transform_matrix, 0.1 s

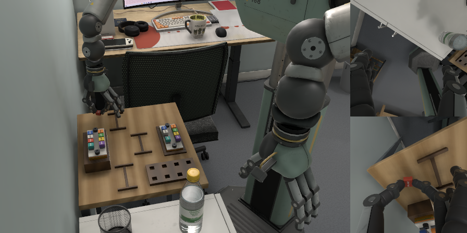R 457 -454 864, 11 9 -99, -65 76 0, 12, tips 0 -16 145, 23 82 143, 0 14 147, -23 82 143. L 484 307 1095, 0 0 -100, 0 -100 0, 126, tips 0 76 145, 23 -74 147, 0 -74 147, -23 -74 147. Camera 935 525 1629, -53 -60 -60, -76 65 1
right matrix: -0.751 -0.651 0.111 0.457 -0.645 0.759 0.089 -0.454 -0.143 -0.005 -0.990 0.864; gripper: 0.012; thumb: 0.000 -0.016 0.145; index: 0.023 0.082 0.143; middle: 0.000 0.014 0.147; ring: -0.023 0.082 0.143
left matrix: 1.000 0.000 -0.002 0.484 0.000 -1.000 0.001 0.307 -0.002 -0.001 -1.000 1.095; gripper: 0.126; thumb: 0.000 0.076 0.145; index: 0.023 -0.074 0.147; middle: 0.000 -0.074 0.147; ring: -0.023 -0.074 0.147

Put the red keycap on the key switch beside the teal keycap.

right matrix: -0.716 -0.690 0.106 0.440 -0.683 0.724 0.096 -0.415 -0.143 -0.004 -0.990 0.886; gripper: 0.000; thumb: 0.000 -0.011 0.143; middle: 0.000 0.005 0.144
left matrix: 1.000 0.000 -0.002 0.484 0.000 -1.000 -0.001 0.308 -0.002 0.001 -1.000 1.095
